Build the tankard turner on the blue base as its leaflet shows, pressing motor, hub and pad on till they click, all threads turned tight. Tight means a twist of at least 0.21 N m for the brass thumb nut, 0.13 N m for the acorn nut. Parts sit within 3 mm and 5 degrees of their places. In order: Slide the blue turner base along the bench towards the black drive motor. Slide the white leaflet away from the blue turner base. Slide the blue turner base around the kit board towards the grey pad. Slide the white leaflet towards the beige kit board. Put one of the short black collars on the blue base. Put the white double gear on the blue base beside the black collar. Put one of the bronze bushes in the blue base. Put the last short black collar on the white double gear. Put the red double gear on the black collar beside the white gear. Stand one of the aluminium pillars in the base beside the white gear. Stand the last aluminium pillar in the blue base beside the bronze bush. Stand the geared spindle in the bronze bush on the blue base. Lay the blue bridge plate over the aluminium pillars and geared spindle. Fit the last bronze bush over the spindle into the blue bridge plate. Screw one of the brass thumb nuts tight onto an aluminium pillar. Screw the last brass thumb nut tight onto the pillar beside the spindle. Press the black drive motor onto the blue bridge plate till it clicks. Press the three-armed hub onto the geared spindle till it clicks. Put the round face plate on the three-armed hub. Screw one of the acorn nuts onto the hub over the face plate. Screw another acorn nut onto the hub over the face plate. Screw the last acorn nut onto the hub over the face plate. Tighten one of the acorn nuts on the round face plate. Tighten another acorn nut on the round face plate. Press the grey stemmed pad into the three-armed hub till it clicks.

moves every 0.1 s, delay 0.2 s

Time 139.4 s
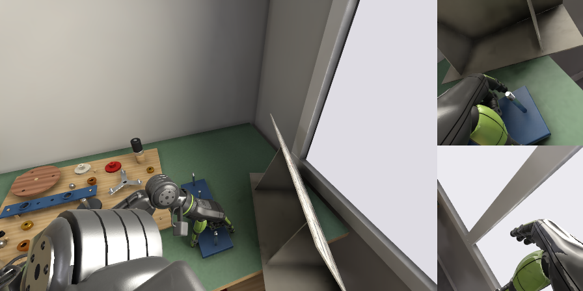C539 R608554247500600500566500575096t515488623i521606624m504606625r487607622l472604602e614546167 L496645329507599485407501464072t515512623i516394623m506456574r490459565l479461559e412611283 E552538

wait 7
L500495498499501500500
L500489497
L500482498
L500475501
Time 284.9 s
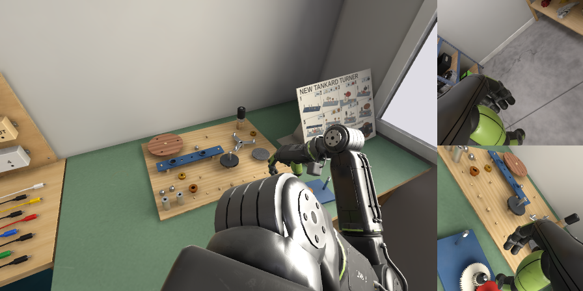C540 R545627363501600503416499554039t515520624i524573625m507574625r490540566l479539559e569614290 L408580120500600500590500543041t515481624i521425625m504425625r487425621l472424609e479582104 E430540

R463500514499465500500e509478541
R463500514500465499500e501480545
R462500513500465500500e498477547
R459500512499464500500e495474548
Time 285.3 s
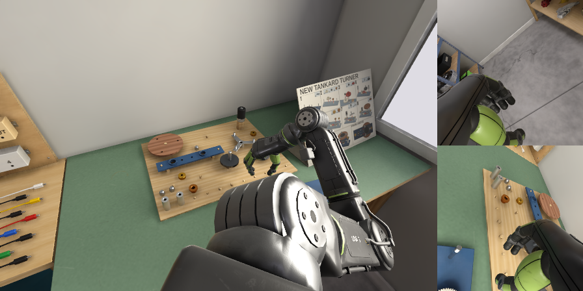C540 R529627368500600502400500504039t515520624i524573625m507574625r490540566l479539559e571606308 L408580120500600500590500543041t515481624i521425625m504425625r487425621l472424609e479582104 E430540

R455500506499465500500e486479546
R449500499500467500500e478485543
R445499491500470500500e481479539
R444499484500474500500e481476536
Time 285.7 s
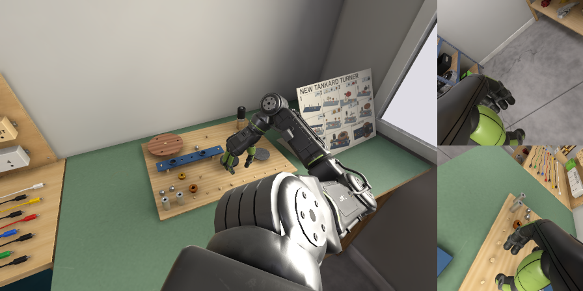C541 R511627372500600501412500452039t515520624i524573625m507574625r490540566l479539559e565597328 L408579120500600500590501543041t515481624i521425625m504425625r487425621l472424609e479582103 E430540

R447500477500479500500e480482529
R448500473500483500500
R448500470499486500500
R448500470499487501500e470486525
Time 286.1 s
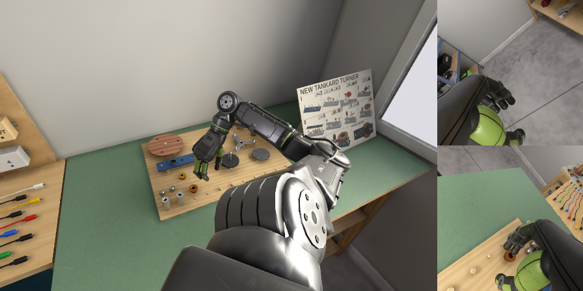C541 R488627364500600501436501423039t515520624i524573625m507574625r490540566l479539559e556588342 L409580120500600500590500543041t515481624i521425625m504425625r487425621l472424609e480582103 E430540

R453499473499489501500e470484523
R461499477500491501500
R468500481500493501500
R477505487499495502500
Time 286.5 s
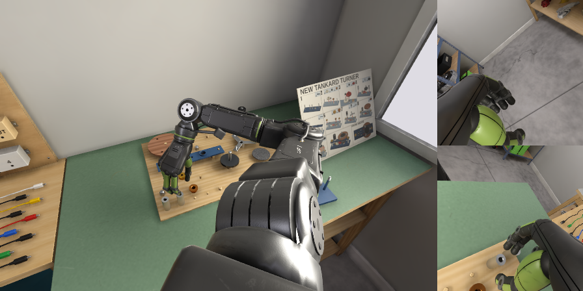C541 R467627352501600500452501412039t515520624i524573625m507574625r490540566l479539559e543579352 L409579120500600500590500543041t515481624i521425625m504425625r487425621l472424609e480582103 E430540

R488510493
R494509497500499501500
hold
R499500500
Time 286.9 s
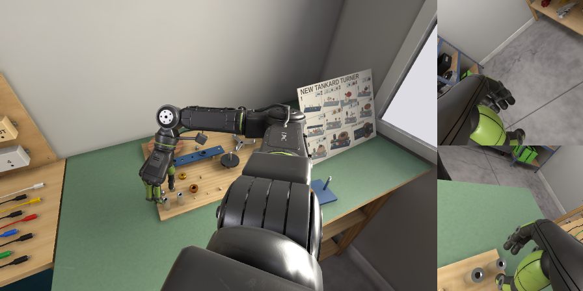C541 R460630347500600500458500409039t515520624i524573625m507574625r490540566l479539559e538577355 L409580120500600500590500543041t515481624i521425625m504425625r487425621l472424609e480582103 E430540

hold
hold
hold
R500499499
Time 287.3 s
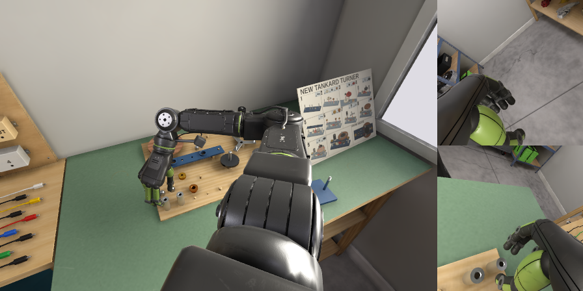C541 R459631347500600501459501409039t515520624i524573625m507574625r490540566l479539559e538577355 L409580120500600500590500543041t515481624i521425625m504425625r487425621l472424609e480582103 E430540

hold
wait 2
Re500510497
Re499522493
Re498529490
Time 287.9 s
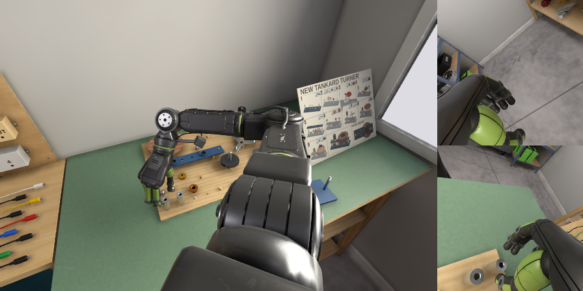C541 R459631347500600501459501409039t515520624i524573625m507574625r490540566l479539559e538579355 L409580120500600500590500543041t515481624i521425625m504425625r487425621l472424609e480582103 E430540

Re496531489
Re494529489
R500499500500500500500e494521491
Re497509496
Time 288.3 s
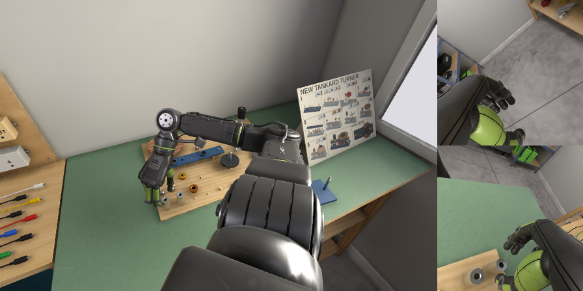C541 R459631347500600500459500409039t515520624i524573625m507574625r490540566l479539559e536592350 L409580120500600500590500543041t515481624i521425625m504425625r487425621l472424609e480582103 E430540

R500500500
hold
hold
R500501500t500501500i500498500m500499500
